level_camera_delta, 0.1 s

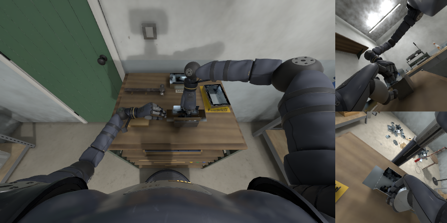R 122 519 368, 2 97 26, -5 26 -97, 0, tips 14 38 124, 22 49 123, 6 51 122, -10 43 56, -22 42 51. L -29 531 323, 86 51 0, -51 86 0, 24, tips 15 -27 124, 23 -67 125, 7 -67 126, -10 -40 66, -21 -39 59. Base. Head 0 56. Camera 615, 0 83 56, 100 0 0

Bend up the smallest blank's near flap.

R501501500501500500501t500499500i500501500m500501500r500500500l501500500 L527500501500501500501t500500500i500500500m500500500r500500500l500500499 B500500500 E500500
